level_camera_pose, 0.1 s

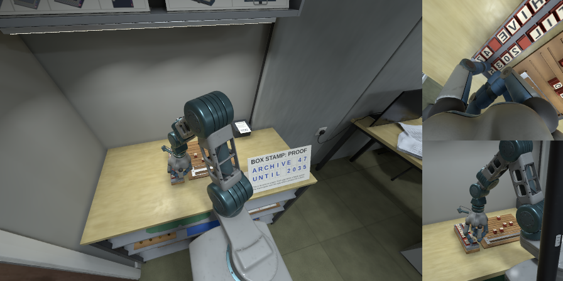R -166 695 440, -12 99 -4, 96 13 26, 20, tips 0 -18 159, -23 0 97, 0 21 158, 15 0 128. Base. Camera 753, 0 71 70, 100 0 0
R459674360488599496596513526020t500500500i500500500m500500500r500500500 B500500500

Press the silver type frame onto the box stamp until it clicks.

R459672360488599496596513526024t500496497i499500502m500499501r503500497
